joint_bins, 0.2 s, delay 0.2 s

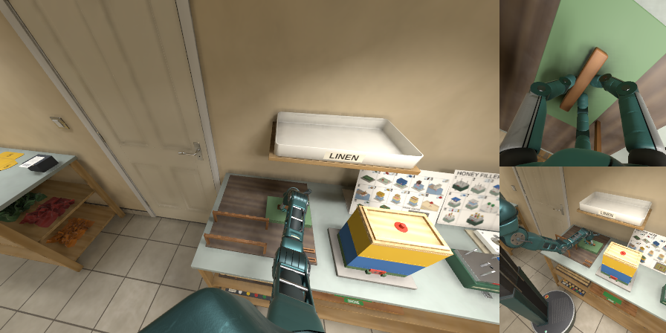R joints -37 35 56 11 -43 166, 549 372 924, 12 13 -99, -68 -71 -17, 26, tips 0 -21 156, 18 11 154, -18 11 154. Torso joints 790. Base. Head 55 42. Camera 79 69 1692, 43 61 -67, 82 -57 0

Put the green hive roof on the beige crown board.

136 125 152 134 105 121 19 128 128 128 128 128 128 128 128 128 128 128 128 128 128 128
